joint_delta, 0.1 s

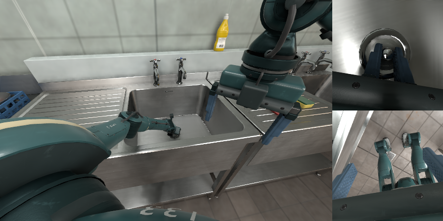R joints 121 10 -91 96 -59 91 -94, 350 36 1126, 0 0 -100, 0 -100 0, 110. L joints 57 28 -99 36 60 -24 50, 634 355 641, 54 11 -83, 23 -97 2, 19. Torso joints 383. Camera 99 49 1323, 64 45 -62, 58 -82 0

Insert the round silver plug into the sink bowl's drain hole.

R499499500498500501499500 L497494501488508504491523
